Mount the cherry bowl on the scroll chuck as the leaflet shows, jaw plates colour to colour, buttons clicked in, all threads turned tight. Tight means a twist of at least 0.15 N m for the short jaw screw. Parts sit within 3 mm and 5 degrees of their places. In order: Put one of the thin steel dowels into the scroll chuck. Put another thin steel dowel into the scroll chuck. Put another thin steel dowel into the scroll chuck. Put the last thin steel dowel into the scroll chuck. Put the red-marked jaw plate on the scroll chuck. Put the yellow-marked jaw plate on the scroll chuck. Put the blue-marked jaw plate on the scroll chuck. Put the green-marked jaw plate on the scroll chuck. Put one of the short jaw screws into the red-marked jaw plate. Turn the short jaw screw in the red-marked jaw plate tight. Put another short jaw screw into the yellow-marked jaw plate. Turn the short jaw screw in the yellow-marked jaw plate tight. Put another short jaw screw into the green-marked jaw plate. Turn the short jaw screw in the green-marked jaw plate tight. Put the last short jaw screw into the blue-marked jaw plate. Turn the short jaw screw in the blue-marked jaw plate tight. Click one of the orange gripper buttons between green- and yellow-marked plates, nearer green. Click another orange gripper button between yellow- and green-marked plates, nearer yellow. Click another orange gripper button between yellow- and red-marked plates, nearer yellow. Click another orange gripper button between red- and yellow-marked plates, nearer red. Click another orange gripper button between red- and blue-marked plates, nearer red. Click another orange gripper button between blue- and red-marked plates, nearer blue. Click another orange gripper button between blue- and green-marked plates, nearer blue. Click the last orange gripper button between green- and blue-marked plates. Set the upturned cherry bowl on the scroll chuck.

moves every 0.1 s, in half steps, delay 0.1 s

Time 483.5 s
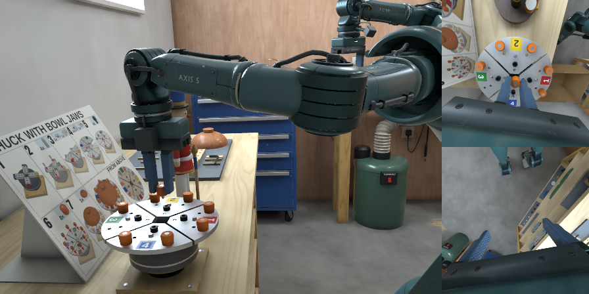C515 R598533550500600501420500439110e669491569 L464563409501600500597499476019e528518375

L411504473500484503500
L431510480499488502500
L456520487497492503500
L478530495
L493528499
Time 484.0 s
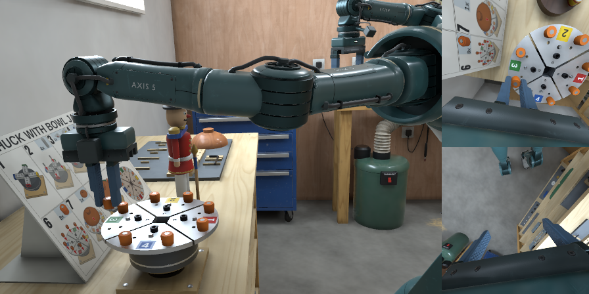C515 R598533550500600501420500439110e669491569 L446567403499600499599500487019e519520386

L497518500
hold
hold
hold
hold
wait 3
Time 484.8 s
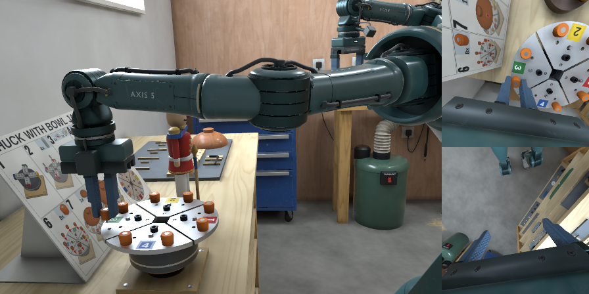C515 R598533550500600501420500439110e669491569 L446569403499600499599501486019e519520386

L503500497
L504502493
L506502489
L506502489
L505502491
L504502493
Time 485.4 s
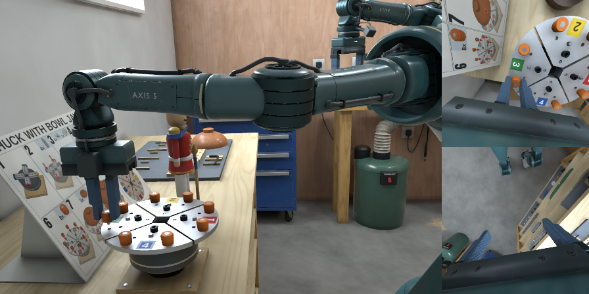C515 R598533550500600501420500439110e669491569 L447570401499600499599501487019e520520384

L501502496
L501504498
L501504498
hold
L500504500
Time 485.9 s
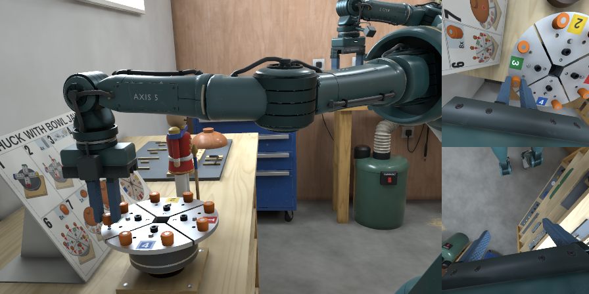C515 R598533550500600501420500439110e669491569 L447570401499600499599501486019e521519384

L500506500
L500508500
L501508498501500498500
L501508498
L501508498
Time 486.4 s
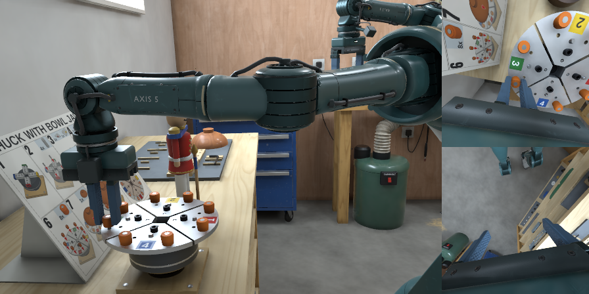C515 R598533550500600501420500439110e669491569 L447571401499600500599501486019e521520384

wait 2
L500510497
L500512497
L500516497
L501522496
L501526496
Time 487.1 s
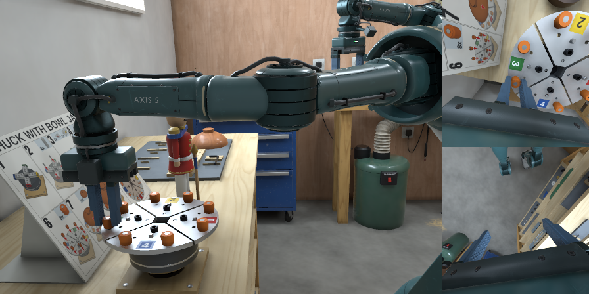C515 R598533550500600501420500439110e669491569 L447572401499600500599501486019e521520384

L500526497
hold
L500528497
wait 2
L500518497
L501508496
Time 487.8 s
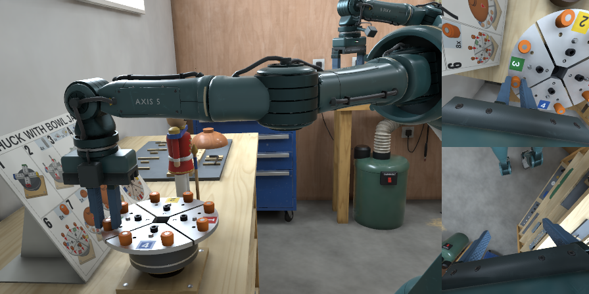C515 R598533550500600501420500439110e669491569 L447573400498600501599502487019e521520384

L500502497
L500498497
L500496497
hold
hold
